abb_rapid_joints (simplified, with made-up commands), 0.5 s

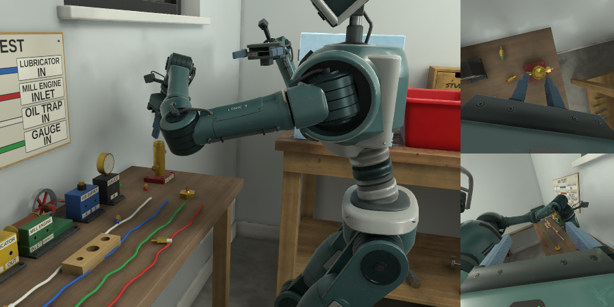R joints 24 42 24 128 -54 80 -16, 323 -201 366, 17 98 -7, 98 -17 -10, 110. L joints 72 12 -62 89 -124 96 39, 537 -11 146, 34 -17 -92, -43 -90 0, 33. Torso joints 386. Base. Camera -19 1129 438, 28 -92 -27, -95 -30 2
T_ROB_R: MoveAbsJ [23.5,42.3,24.0,127.8,-53.9,80.0,-15.9], v10, fine, tool0;
T_ROB_R: g_MoveTo 110.0;
T_ROB_L: MoveAbsJ [72.4,12.1,-61.7,88.9,-124.3,95.7,39.1], v10, fine, tool0;
T_ROB_L: g_MoveTo 32.8;
Set_torso [386.2];
Set_base [0.0,0.0,0.0];

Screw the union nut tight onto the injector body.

T_ROB_L: MoveAbsJ [73.0,21.1,-69.2,98.7,-111.0,100.6,53.4], v200, fine, tool0;
T_ROB_L: g_MoveTo 50.3;
